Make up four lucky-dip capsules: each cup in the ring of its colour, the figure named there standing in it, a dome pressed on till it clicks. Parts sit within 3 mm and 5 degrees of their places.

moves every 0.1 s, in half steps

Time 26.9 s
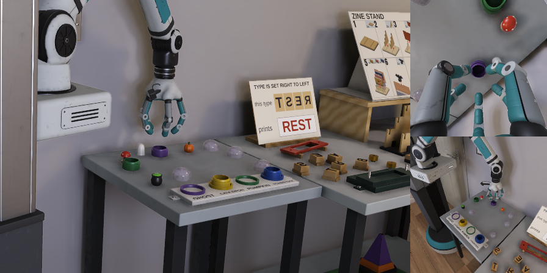C515 R476622726500600500465500594056t500464647i534489646m521529646r479529647l466489646e445486662

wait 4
R503496496
hold
R501498496
hold
hold
R501512496
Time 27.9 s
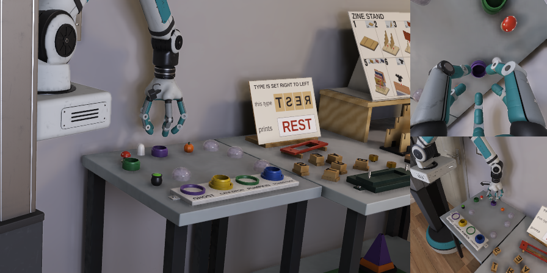C515 R476622726500600500465500594056t500464647i534489646m521529646r479529647l466489646e445486661

R501530496
R500550498
R498560498t500502500i499500500m500499500r501498500l501500500
R499550496t500505500i496501500m498496500r503495500l504501500
R501532496t500505500
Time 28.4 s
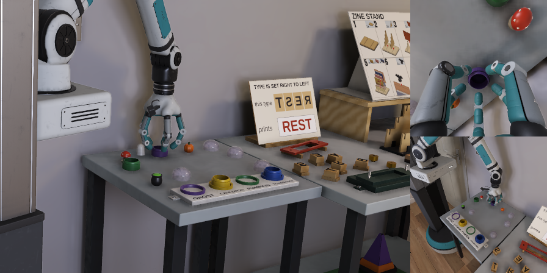C515 R476634726500600500465500594053t500466647i533489646m521528646r480527647l467489646e448493667

R500512498t500505500i496502500m497497500r503496500l504501500
Rt500505500i496502500m497497500r503496500l504501500
R500498498t500503500i496502500m497497500r503496500l504501500
Rt500500499i500499500m501500500r501499499l504501500
Rm501500500l504502500
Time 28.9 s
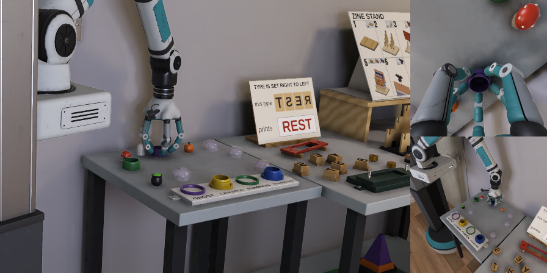C515 R476636726500600500465500594046t500470647i530490647m519526647r482524647l472491647e448494667

Rt500506498i494502498m496495498r505494497l504502498
Rt500511497i487505495m492490495r508489495l509503496
Rt500513495i482507492m489486492r510485492l513504493
R499496496m490486493l513504494
R501482494i484505493
